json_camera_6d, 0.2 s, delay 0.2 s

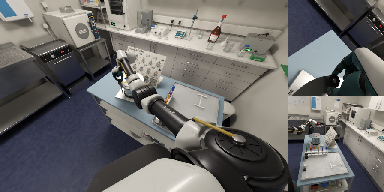R -199 -130 766, 0 64 77, -96 -21 18, 14, tips 14 26 125, 16 65 126, 7 45 70, -10 42 62, -22 41 56. Base. Head -25 50. Camera 688, 0 -64 -77
{"arm": {"position": [-0.199, -0.130, 0.766], "rotation": [-0.275, 0.738, -0.616, -0.961, -0.212, 0.176], "gripper": 0.014, "thumb": [0.014, 0.026, 0.125], "index": [0.016, 0.065, 0.126], "middle": [0.007, 0.045, 0.070], "ring": [-0.010, 0.042, 0.062], "little": [-0.022, 0.041, 0.056]}, "base": [0.000, 0.000, 0.000], "head": [-0.437, 0.871]}

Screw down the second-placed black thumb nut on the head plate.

{"arm": {"position": [-0.199, -0.130, 0.766], "rotation": [-0.276, 0.738, -0.616, -0.961, -0.211, 0.177], "gripper": 0.020, "thumb": [0.013, 0.022, 0.124], "index": [0.018, 0.070, 0.125], "middle": [0.007, 0.045, 0.070], "ring": [-0.010, 0.042, 0.061], "little": [-0.022, 0.041, 0.056]}, "base": [0.000, 0.000, 0.000], "head": [-0.435, 0.872]}
